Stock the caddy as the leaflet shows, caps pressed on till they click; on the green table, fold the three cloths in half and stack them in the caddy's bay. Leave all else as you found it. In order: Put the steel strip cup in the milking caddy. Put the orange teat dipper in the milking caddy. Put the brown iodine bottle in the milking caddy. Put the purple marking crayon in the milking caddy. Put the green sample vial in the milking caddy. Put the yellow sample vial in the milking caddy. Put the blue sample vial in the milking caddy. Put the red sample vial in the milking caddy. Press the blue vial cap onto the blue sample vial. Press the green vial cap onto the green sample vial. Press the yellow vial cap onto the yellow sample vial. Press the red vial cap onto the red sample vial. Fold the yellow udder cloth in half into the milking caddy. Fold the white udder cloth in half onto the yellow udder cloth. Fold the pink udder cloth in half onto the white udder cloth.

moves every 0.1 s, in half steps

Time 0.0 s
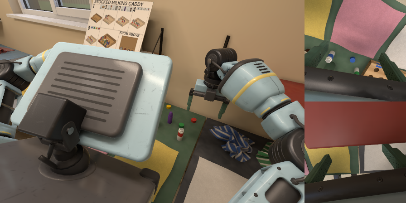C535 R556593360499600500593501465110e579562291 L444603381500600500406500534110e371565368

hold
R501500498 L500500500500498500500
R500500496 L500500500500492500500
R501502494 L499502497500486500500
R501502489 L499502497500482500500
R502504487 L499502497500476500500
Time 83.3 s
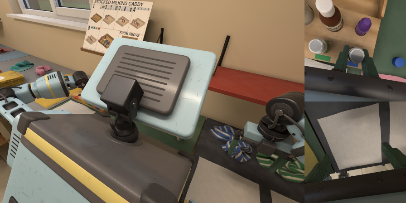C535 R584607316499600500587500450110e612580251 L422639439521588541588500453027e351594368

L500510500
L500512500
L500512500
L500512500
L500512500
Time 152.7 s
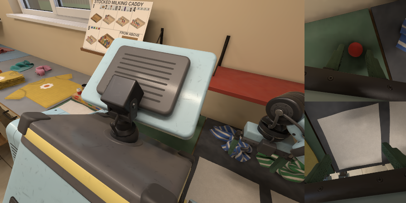C535 R585607316499600500587500450110e612580251 L570651416542587527553500415046e472617392

L505510503
L504510502
L503508504
hold
L500500500
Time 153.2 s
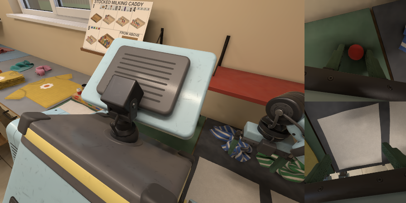C535 R584607316499600500587500450110e612580251 L571653417542587527553500415046e473618391

hold
hold
L500500500500500500460
L500500500500500500460
L500500500500500500461
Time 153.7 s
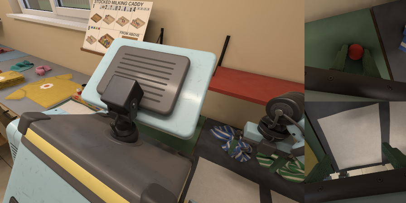C535 R584607316499600500587500450110e612580251 L571653417542587527553500415031e473618391

hold
hold
hold
L498488499
L492476498
L481468498500498500500
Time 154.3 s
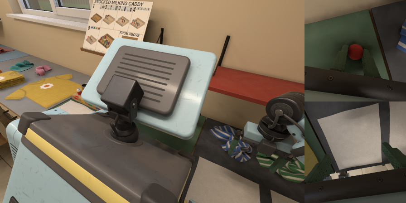C535 R585607316499600500587501450110e612580251 L570651417542587527553500415031e472617392

L467468500
L446470501499494502500
L425476504499492502500
L409478506500490500500
L402480507498490499500
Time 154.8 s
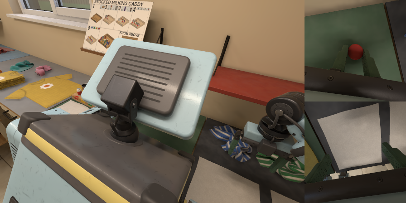C535 R584607316499600500587501450110e612580251 L551642417541586530559500419031e458618400

L400480506497490501500
L400478506499488502500
L400478506499488502500
L400480506499490502500
L399478508499490502500
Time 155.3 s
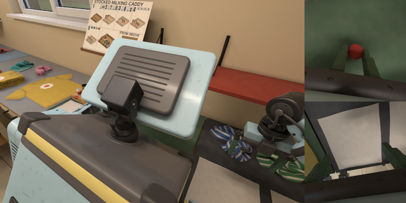C535 R584607316499600500587501450110e612580251 L524636419537587534566500425031e436619407

L399478508499488502500
L399478508499488502500
L399480508498490499500
L399484508498490499500
L399488512499488502500
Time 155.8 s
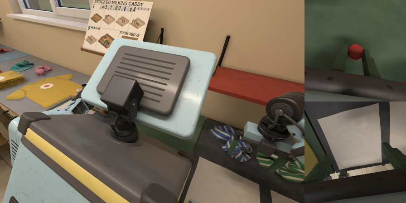C535 R584607316499600500587501450110e612580251 L500631420535586537573500432031e412618407

L398488514499488502500e407484482
L398488514500490500500e401480475
L398488514500490500500
L399490512499488502500
L399488512499488502500
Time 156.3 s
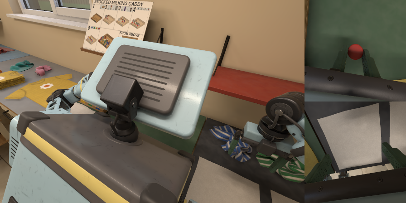C535 R584607316499600500587501450110e612580251 L469628424529587540581500441031e386614400

L399488512500490500500
L399488512500490500500
L398488514500490500500
L402490516500490500500
L402490520499490502500
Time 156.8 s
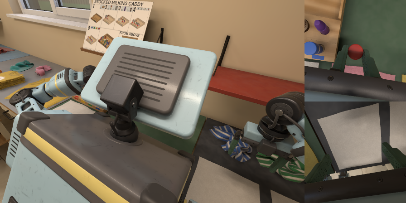C535 R584607316499600500587501450110e612580251 L442625428525587543586500449031e361603383

L404494530499490502500
L406500540500490500500
L407502547500492500500
L409502548500492500500e472468447
L409504548500492500500
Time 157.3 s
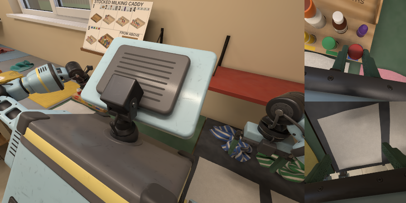C535 R584607316499600500587501450110e612580251 L419624438522587544589500455031e349590365

L409502548500492500500
L410502546500492500500
L410504546502492501500
L413504543502492501500
L419502539500492500500
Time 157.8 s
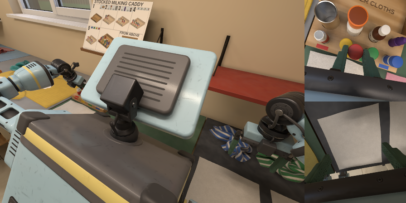C535 R584607316499600500587501450110e612580251 L393625451519587546593500462031e347586358

L433502535500492500500e500510504
L446502530e501510507
L461502521501496503500e502504505
L471502515
L485500508500498500500
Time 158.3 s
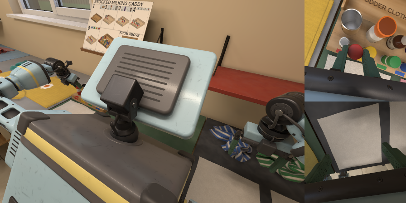C535 R585607316499600500587501450110e612580251 L381626458516587547594501466031e347587359

L495498502
hold
hold
hold
L491508514
L482516529
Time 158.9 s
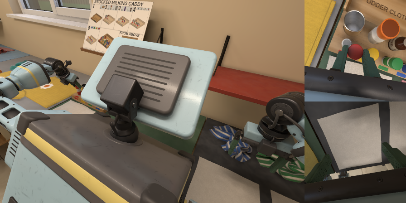C535 R585607316499600500587501450110e612580251 L379627459517587547594500466031e347587360

L480524533
L485526528
L490516515
hold
hold
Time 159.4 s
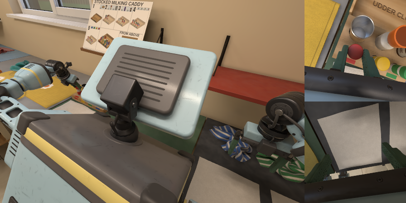C535 R584607316499600500587500450110e612580251 L376631464517587547594500466031e349590364

hold
hold
L500504500
L500506500
L500506500
L500506500
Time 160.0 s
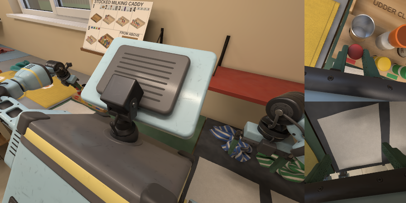C535 R584607316499600500587500450110e612580251 L376632464517587547594500466031e349590364

L500508500
L500508500
L500506500
L500506500
L500510500
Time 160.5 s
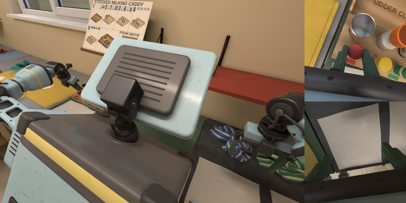C535 R585607316499600500587501450110e612580251 L376633464517586547594500466031e349590364

L500512500
L500514500
L499518502
L499520502
L500524500
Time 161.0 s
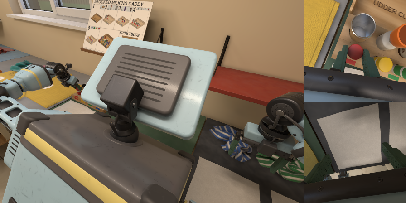C535 R585607316499600500587501450110e612580251 L376633464517586548594500466031e348590363

L500526500
L502526501
L501530503
L501532503
L502536501
L502538501
L498504504497500501500
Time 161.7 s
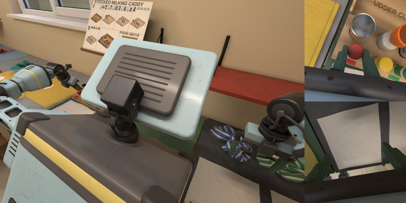C535 R585607316499600500587501450110e612580251 L376633464517585550594501467031e348589363

L499504502
hold
hold
hold
hold
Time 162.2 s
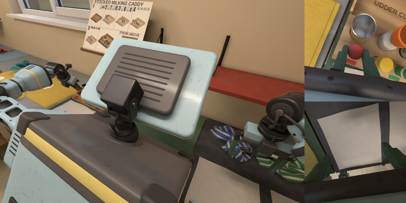C535 R585607316499600500587501450110e612580251 L376633464517586549594501467031e348589363

L503500499496502500500
L501496498
L501492498
L500490500
L500492500
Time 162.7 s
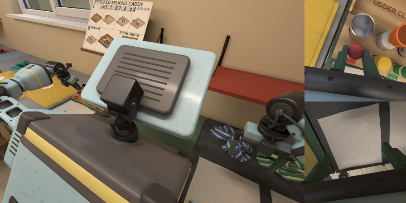C535 R584607316499600500587500450110e612580251 L376632464517587547594500466031e349590364

hold
hold
hold
L500502500
L500504500
L500506500
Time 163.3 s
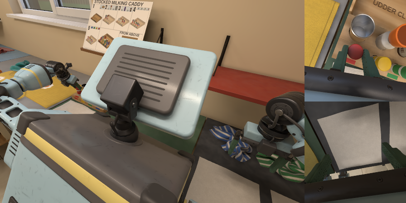C535 R584607316499600500587500450110e612580251 L376632464517587547594500466031e349590364

L498508499
L498508499
L500508500
L500508500
L500510500
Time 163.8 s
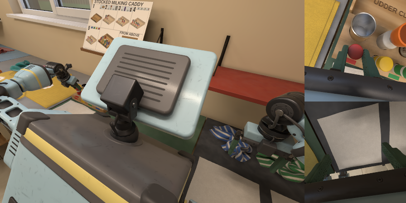C535 R585607316499600500587501450110e612580251 L376633464517586548594500466031e348589363

L502512501
L502516501497500501500
L502518501
L502522501
L502524501
L502528501
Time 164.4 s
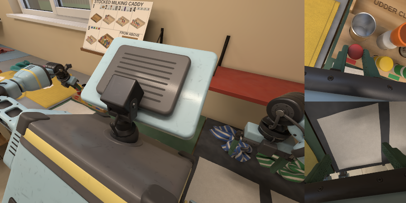C535 R585607316499600500587501450110e612580251 L376633464517586549594500466031e348589363

hold
L499504502498500499500
L501504503497500501500
L501504503
hold
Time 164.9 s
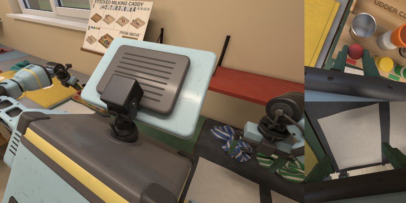C535 R584607316499600500587501450110e612580251 L376633464517586548594501466031e348589363

hold
hold
L502504501497500501515
hold
L500502500498500499500
hold
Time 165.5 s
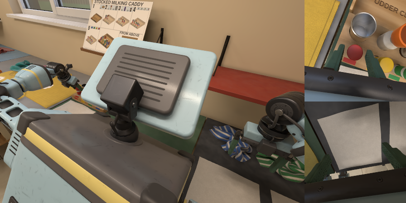C535 R584607316499600500587500450110e612580251 L376634464516587547594501466046e349590364

hold
L500500500
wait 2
R496502503500504500500 L499488493
R494506504500506500496 L495476487
R490508506500510500500 L494462480
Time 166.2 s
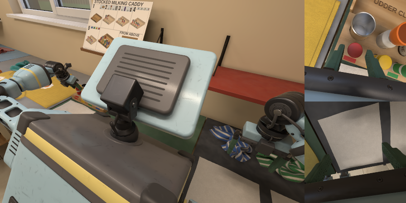C535 R584607317499600500585500448106e612580252 L376631463517587547594500467046e348588362

R487510509500514500497 L498456472500504500500
R483512512500518500500 L515462463496510503500
R481514513500522500495 L538474452493518506500
R479518517500526500500 L564486444493526506500
R476518518500526500496 L577496439492532507500
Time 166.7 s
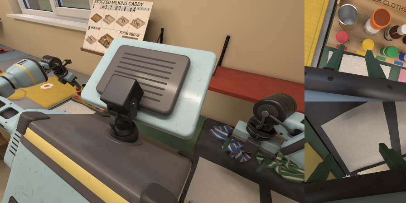C535 R580610320500600500576500435098e613579256 L381623453519588543591501458046e346584357

R476518518502526501500 L585500436489534508500e500508504
R476518518502526501496 L586500435488534507500
R476518518500526500500 L585500436488534507500
R474518517500526500496 L585500436489534508500
R474518517502528501500 L585502436489536508500
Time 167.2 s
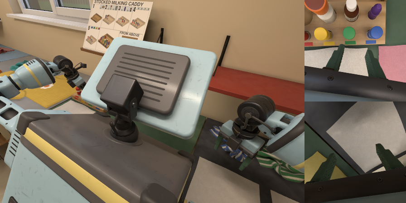C535 R573615324500600500558500418086e613577262 L404622436523593528573503431046e347586360

R476518518502528501495 L584502436489534508500
R476518518500526500500 L583502437490534506500
R476518518500526500496 L581502441492534507500
R476518518500526500500 L577506446494536508500
R475518519499526502496 L574508451497536507500
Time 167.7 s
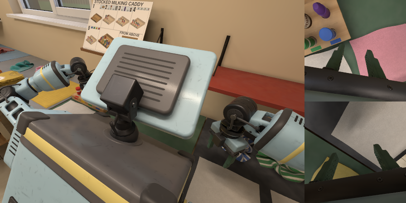C535 R566620329500600500533500405077e612575270 L428623418521597512544501410046e354596374

R473518520501526503500 L571510454499536506500
R470520521501526503496 L571512454499536506500e557546562
R470520521501526503500e492488531 L571512454499536506500e564538561
R472520522501528503496 L572510456499536506500e567528558
R472518522501528503500 L572510455499536506500e566514553
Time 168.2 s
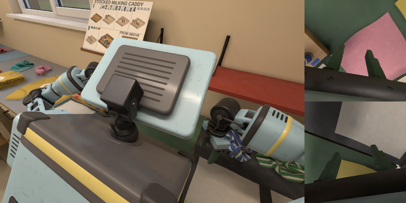C535 R559625335498600500510500401065e610573278 L445626407518598505514503401046e370608391

R470520521501526503496 L571510454499536506500e570498549
R469518523501526503500 L571510454499536506500e565490544
R469520523501526503496 L570512456499536506500e569486541
R469520523501526503500 L568512455499534506500e575480538
R469520523501526503496 L570510456501534507500e579470535
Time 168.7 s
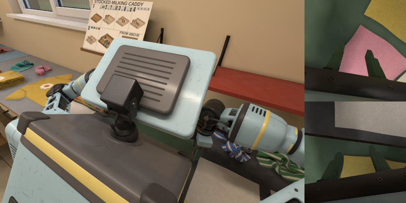C535 R551630341496600501485500401057e607572288 L464629394513599500480502402046e390605403

R470518521501526503500 L570510456499536506500e578470531
R472518522501526503496 L570510456499534506500e580478527
R472518522501526503500 L567514457500528504500e585488521
R475518519501524503500 L564520459501520503500e575482514
R477514516501520503500 L556526465500512500500e563488508
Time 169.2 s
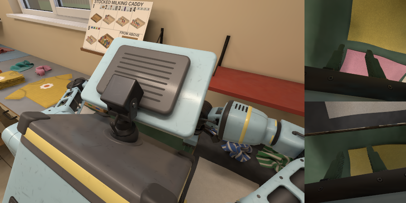C535 R543635347495600502461500408049e604572297 L483632382506600497453500412046e412599409

R481510513501516503497 L549524472
R486508511502512501500 L536520480498500499500
R491506509500508500500 L527514486
R494504504 L513508491
hold
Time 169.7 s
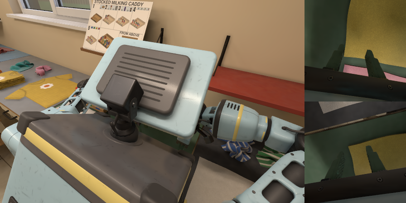C535 R539638350494600503450500413046e601572301 L493638376506600496450500414046e422600410

L500500500
hold
hold
B496501500
B484505500
B469510500
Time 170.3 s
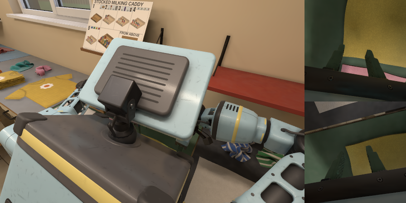C535 R538638349494600503450499413046e600572300 L492638375506600496450499414046e420600408

B457513500
R495496496 B453515499
B457514499
B468510500
B484505500
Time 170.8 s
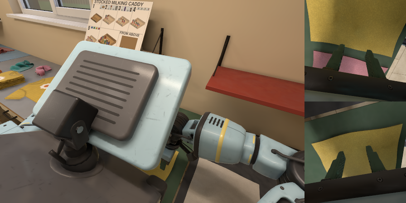C535 R520637332494600503450500413046e583572284 L474637358506600497450500414046e404600392

hold
hold
hold
hold
hold
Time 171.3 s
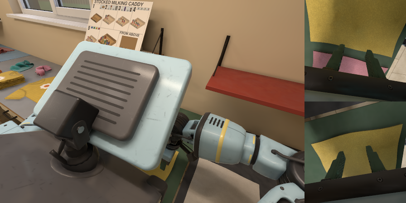C535 R520638332494600503450500413046e582572283 L474638358506600496450500414046e403600392

hold
hold
R500510500 L500510500
R500520500 L500520500
R501532498 L500532500
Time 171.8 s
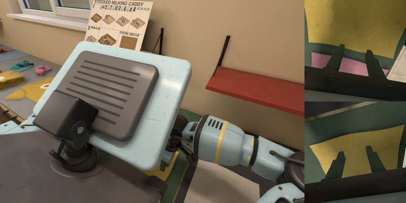C535 R520640332494600503450500413046e582573283 L474640358506600496450500414046e403601392

R503540499 L499540502
R503544499 L499546502
R502544501 L500544500500498500500
R500536500 L500534500
R501524498 L500524500
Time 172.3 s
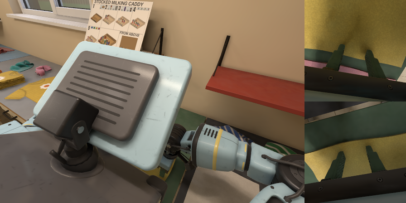C535 R520651332494600503450500413046e583579285 L474651358506600496450500413046e402608392

R501512498 L500512500
L500504500
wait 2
R500502500 L500502500
R500504500 L500504500
R500506500 L500506500
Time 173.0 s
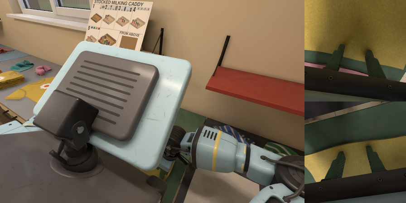C535 R521653331494600503450500413046e583580286 L474653358506600496450500413046e401609391

R500506500 L500506500
L500506500
R500506500 L500506500
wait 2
L500506500
hold
R500504500500500500493 L500506500500500500493
hold
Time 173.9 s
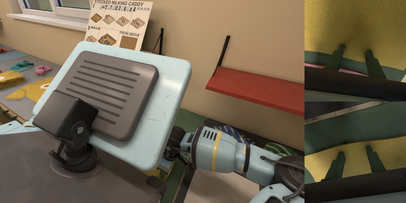C535 R521653331494600503450500413041e583580286 L474653358506600497450500413046e401609391

R499506502 L500504500
hold
R499506502500500500493 L502506501500500500494
hold
R500504500
hold
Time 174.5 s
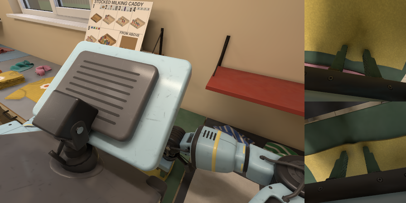C535 R520653331494600503450500413034e583580286 L474653358506600497450500413034e401609391

R500506500502500501494 L500504500500500500493
hold
L500506500
hold
R502506501499500502493 L500506500500500500493
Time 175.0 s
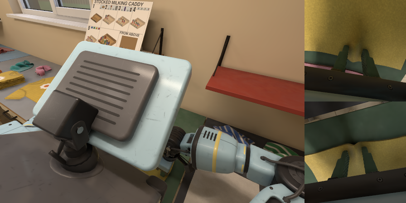C535 R520653331494600504450501413028e583580286 L474653358506600497450500413028e401609391

hold
hold
hold
R502506501499500497494 L502504501500500500494
hold
R500506500500500500500 L500506500
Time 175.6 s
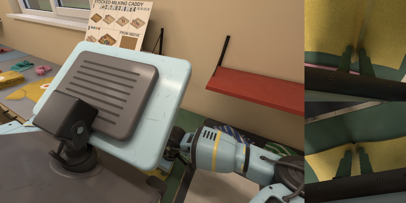C535 R520653331494600503450500413017e583580286 L474653358506600497450500413017e401609391

L500506500
R502506501500500500493 L500506500498500499493
hold
hold
hold
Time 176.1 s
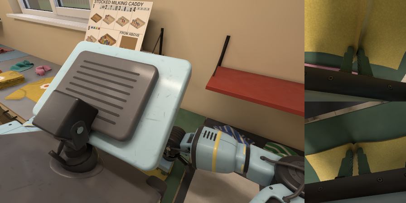C535 R520653331494600504450500413011e583580286 L474653358507600496450500413011e401609391

R500506500500500500496 L499506502499500502496
hold
hold
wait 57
R502498501 L500498500
R502490501 L499490502
